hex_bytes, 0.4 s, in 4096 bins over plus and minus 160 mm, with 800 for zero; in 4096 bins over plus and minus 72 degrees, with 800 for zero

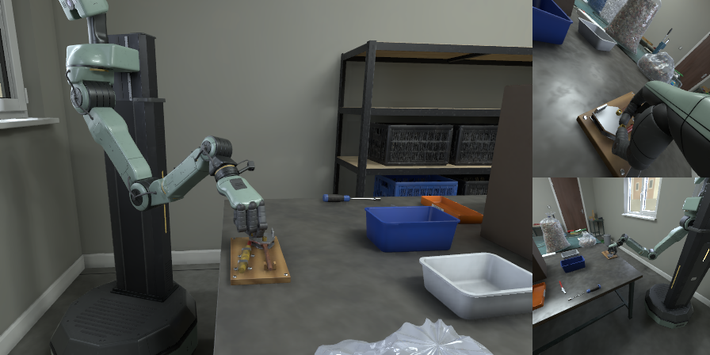R -31 330 775, 11 99 -9, 51 -14 -85, 0, tips 21 44 128, 24 68 130, 8 52 78, -13 50 70. Base. Camera 361, 0 22 98, 100 -1 0

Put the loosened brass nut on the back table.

80C8197EC7FD804498FFF8008008008008008008008137EB80080A7F4800800800
